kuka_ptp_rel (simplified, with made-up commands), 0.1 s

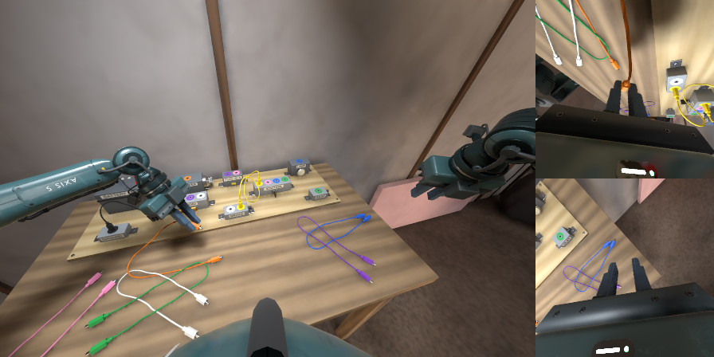R joints 83 82 -71 121 -105 86 -127, 436 -384 214, 41 -11 -91, -26 -97 0, 26. L joints 76 60 -81 103 -70 76 -69, 424 204 116, -14 -48 -87, 96 -29 1, 13. Torso joints 391. Base. Head 0 38. Camera 116 0 512, 79 0 -62, 0 -100 0

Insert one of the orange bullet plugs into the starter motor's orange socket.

L: PTP_REL {A1 1.97, A2 -1.15, A3 0.38, A4 0.44, A5 -0.56, A6 3.23, A7 -0.44}
L: GRIP(0.0)
